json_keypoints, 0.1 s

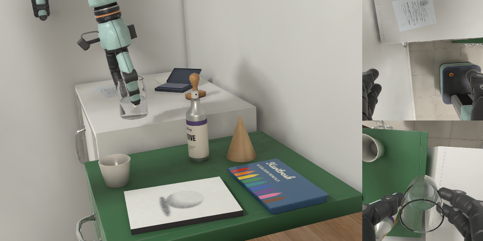R 689 27 900, 17 0 -99, 1 100 0, 58, tips 0 -43 176, 15 37 178, -15 38 178. L 519 476 1083, 0 0 -100, 0 -100 0, 152, tips 0 92 177, 15 -91 178, -15 -91 178. Camera 505 -1023 1154, 26 92 -30, 95 -30 -7
{"right": {"points": [668.5, 27.7, 1018.1, 688.4, -11.9, 899.9, 688.8, 66.2, 899.6], "thumb": [0.0, -43.1, 176.4], "index": [15.2, 37.2, 177.8], "middle": [-15.2, 37.8, 178.0]}, "left": {"points": [519.3, 475.8, 1202.7, 519.4, 389.7, 1082.6, 519.4, 562.0, 1082.8], "thumb": [0.0, 92.0, 176.6], "index": [15.2, -90.6, 178.0], "middle": [-15.2, -90.6, 178.0]}}

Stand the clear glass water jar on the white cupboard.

{"right": {"points": [664.2, 80.5, 1021.8, 684.7, 48.7, 903.7, 684.9, 111.9, 903.6], "thumb": [0.0, -17.4, 170.4], "index": [15.2, 16.7, 172.9], "middle": [-15.2, 18.2, 173.8]}, "left": {"points": [519.2, 475.9, 1202.7, 519.2, 389.7, 1082.7, 519.2, 562.0, 1082.7]}}
